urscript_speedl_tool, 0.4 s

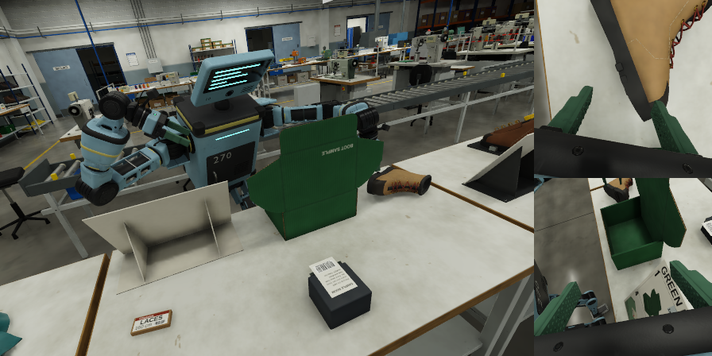R -289 228 783, 76 61 21, 27 1 -96, 110. L 389 493 975, 20 98 7, 14 4 -99, 72. Base. Camera 636, -5 46 89, 99 12 0

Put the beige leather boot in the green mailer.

speedl(in_tool([0.000, 0.000, 0.000, 0.00, 0.00, 0.00]), a=5) # right
rq_move(0) # right
speedl(in_tool([0.035, 0.067, 0.060, -0.01, -0.14, -0.41]), a=5) # left
rq_move(1) # left
set_base([0.000, 0.000, 0.000])
